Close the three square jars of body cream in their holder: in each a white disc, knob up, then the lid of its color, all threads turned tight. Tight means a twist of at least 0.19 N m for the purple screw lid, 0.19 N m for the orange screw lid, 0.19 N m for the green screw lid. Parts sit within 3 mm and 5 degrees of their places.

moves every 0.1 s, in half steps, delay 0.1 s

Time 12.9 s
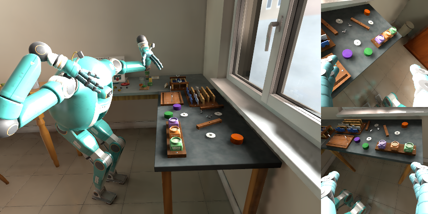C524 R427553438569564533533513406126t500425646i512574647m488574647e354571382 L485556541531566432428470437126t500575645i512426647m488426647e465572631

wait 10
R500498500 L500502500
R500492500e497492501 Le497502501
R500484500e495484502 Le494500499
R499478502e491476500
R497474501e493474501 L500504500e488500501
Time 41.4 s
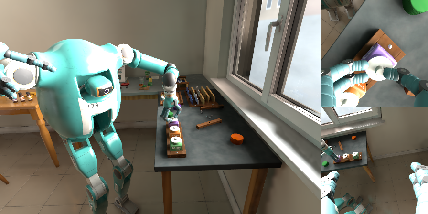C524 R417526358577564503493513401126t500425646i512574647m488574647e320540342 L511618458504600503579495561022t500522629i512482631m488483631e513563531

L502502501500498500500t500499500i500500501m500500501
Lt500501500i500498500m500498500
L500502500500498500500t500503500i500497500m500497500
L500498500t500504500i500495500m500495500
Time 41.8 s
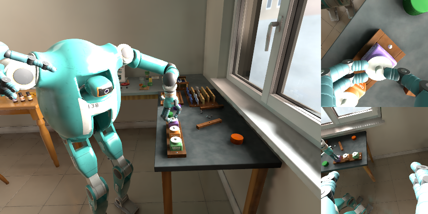C524 R417526358577564503493513401126t500425646i512574647m488574647e320540342 L511618458504600503578495562024t500524629i512482630m488482631e513563531

L499488502501498498500t500508501i500489500m500489500
L501466507499498497500t500509501i500487500m500487500
L503450519497498497500t500506501i500491500m500491500
L504458545493498490500i500496500m500496500
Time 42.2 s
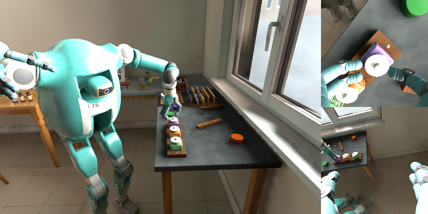C524 R417526358577564503493513401126t500425646i512574647m488574647e320540341 L511611460505600502577494563045t500532630i512469631m488470631e513560533

L504476570488496484500
L504486580488494484500t500499499
L503492569492496492500e459406578
L505498554497498501500e471400551
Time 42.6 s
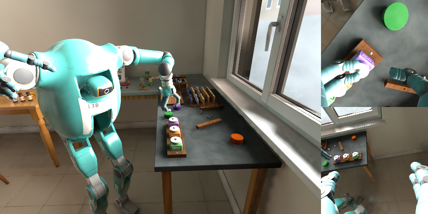C524 R417526358577564503493513401126t500425646i512574647m488574647e320540342 L513607477515599494574492567046t500532630i512469631m488469631e505542553

L505500548499496506500
Re500498500 L505500548499496506500e468442532
Re500498500 L505502553e451494546
L505504568499496502500e425552566
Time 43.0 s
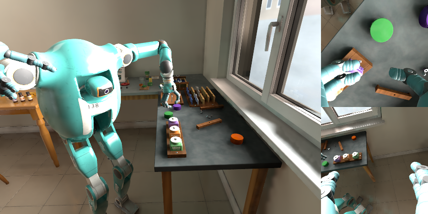C524 R417526358577564503493513401126t500425646i512574647m488574647e320540341 L514607486512599494573495568046t500532629i512469631m488469631e498530561

Re497500501 L508504582498492499500e401570572
L510506592495492496500
L510512607492492488500
L509512613486492477500
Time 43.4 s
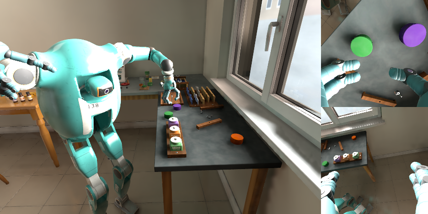C524 R417526358577564503493513401126t500425646i512574647m488574647e320539342 L516609506516598490569496572046t500532629i512469631m488469631e471542577

L507514604480492465500
L503512587479494463500e325518515
L503508567485496474500
L503506547491496485500
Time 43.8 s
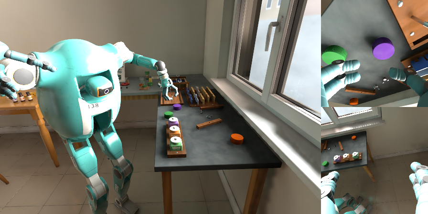C524 R417526358577564503493513401126t500425646i512574647m488574647e320540341 L517611525538590479564491576046t500532629i512469631m488469631e436546582

L503504523
hold
hold
hold
hold
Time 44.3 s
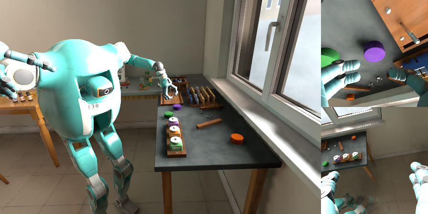C524 R417526358577564503493513401126t500425646i512574647m488574647e320539341 L518612528541589478563491577046t500532629i512469631m488469631e432546581

Lt500501501i500500501m500499501
Lt500507507i500493507m500493507
Lt500517515i500479515m500478515
Lt500530515i500468514m500468514
Lt500535508i500467508m500467508
Lt500521503
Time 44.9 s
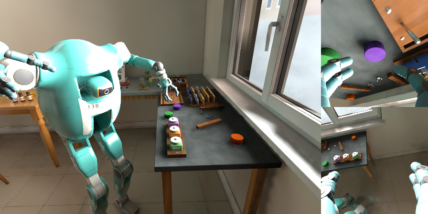C524 R417526358577564503493513401126t500425646i512574647m488574647e320539341 L518612528541589478563491577098t500557646i512441647m488441647e432547581

Lt500512498m500491499
Lt500504499
hold
L502502501502500501500t500493500i500506500m500505500
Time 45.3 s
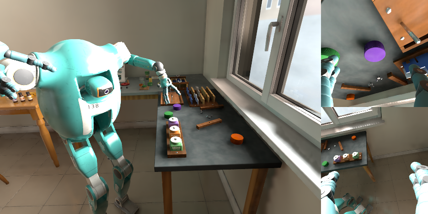C524 R417526358577564503493513401126t500425646i512574647m488574647e320539341 L518612528541589478563491577126t500575646i512426647m488427647e432547581

L505506498507500510500t500488500i500512500m500512500
L511510494511500520500t500489499i500510499m500512500
L517516492514500528500t500492499i500509499m500511499
L519520491518500534500t500493500i500510500m500511500
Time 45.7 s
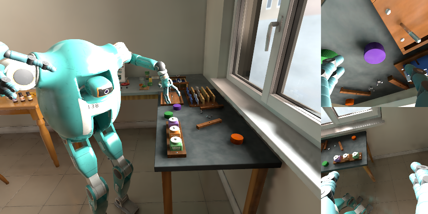C524 R417526358577564503493513401126t500425646i512574647m488574647e320539341 L519613528532593483564493576107t500563646i512438647m488439647e445545582

L520520489520500535500t500494500i500511500m500512500
L520520489519500532500t500494500i500511500m500512500
L517524492516500529500t500494500i500511500m500512500e599478474
L511528494512500523500t500493500i500511500m500505500
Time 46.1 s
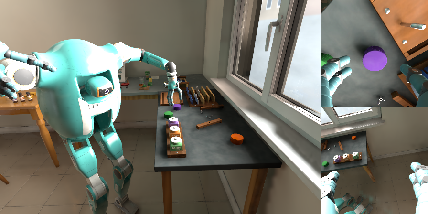C524 R417526358576564503493513401126t500425646i512574647m488574647e320539342 L523618526507600496565498576085t500555646i512451647m488453647e469541578

L505532498t500492500i500505500m500505500
L500534500t500491500i500505500
L500526500t500495500i500500499m500501500
L500518500t500499500i500504500m500503500
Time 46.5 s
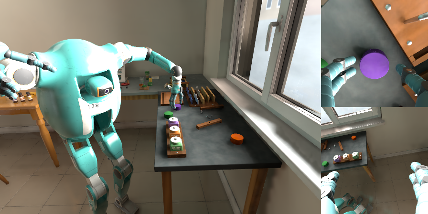C524 R417526358576564503493513401126t500425646i512574647m488574647e320539342 L523626526500600500565500576068t500545646i512459647m488459647e474542576

Lt500499500i500501500m500501500
Lt500498500i500502500m500502500
L500500500t500499500i500499500m500501500
Lt500499500i500501500
hold
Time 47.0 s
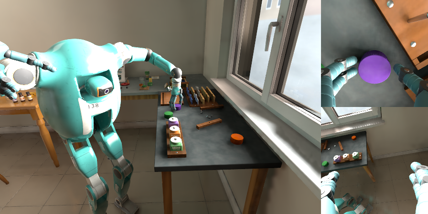C524 R417526358577564503493513401126t500425646i512574647m488574647e320539342 L523627526500600500565500576066t500544646i512461647m488461647e474543576

Lt500491500i500509500m500509500
Lt500488500i500512500m500512500
L500500500500498500500t500488500i500512500m500512500
L500494500i500505500m500505500
L500474500t500492498i500505499m500505499
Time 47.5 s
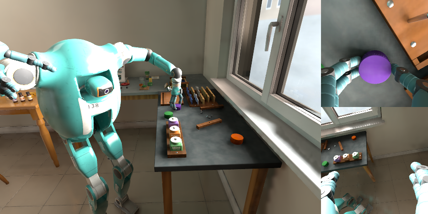C524 R417526358577564503493513401126t500425646i512574647m488574647e320539342 L524627526500600500565500576049t500536646i512469647m488469647e474542576

L501452494500498500500t500482495i500513497m500513497
L502434470500496500500t500473491i500521494m500520494
L501430444502492501500m500521494
L501444418500488500500t500473491i500523493m500522493
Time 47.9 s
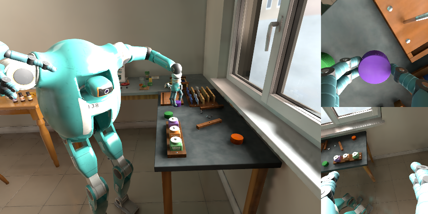C524 R417526358577564503493513401126t500425646i512574647m488574647e320539342 L524614519500600500562500578047t500533645i512469647m488469647e477538575

L502464400500486500500
L501476393499486502500e593460443
L500480400499488502500e590444435
L500486421500490500500e569438443
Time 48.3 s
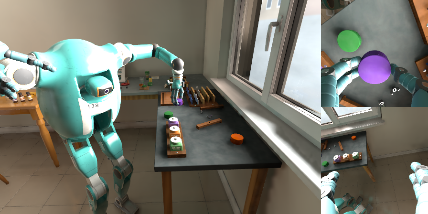C524 R417526358576564503493513401126t500425646i512574647m488574647e320539342 L524608500500600500555500584046t500533645i512470647m488470647e495530563

L500492441498490499500e550456452
L502492451497492501500e536500468
Re497500501 L503492449497492501500e528548475
L502494435498490499500e532596468
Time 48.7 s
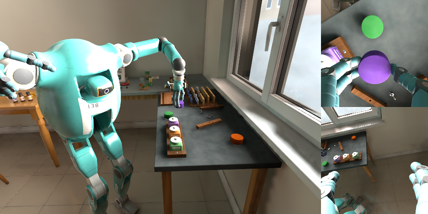C524 R417526358577564503493513401126t500425646i512574647m488574647e320539342 L524605487500600500549500587046t500533645i512470647m488470647e504529555

L502492420498490499500e539606445
L503492425500490500500
L502494442500492500500
L502496466
